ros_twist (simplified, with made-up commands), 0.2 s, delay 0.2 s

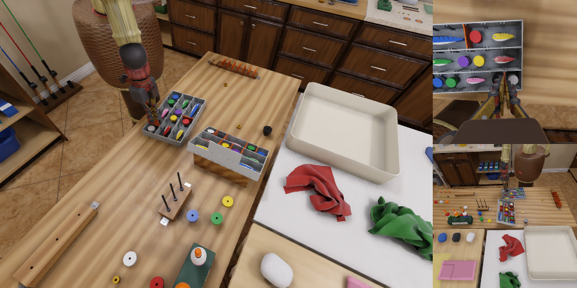R 505 -6 71, 0 0 -100, 70 -71 0, 2. Base. Camera 1139 -46 707, -52 29 -81, 43 90 5

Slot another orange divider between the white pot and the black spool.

twist: {linear: {x: 0.001, y: 0.000, z: -0.022}, angular: {x: 0.00, y: 0.00, z: 0.00}}
gripper: {position: 0.000}
cmd_vel: {linear: {x: 0.000, y: 0.000}, angular: {z: 0.00}}
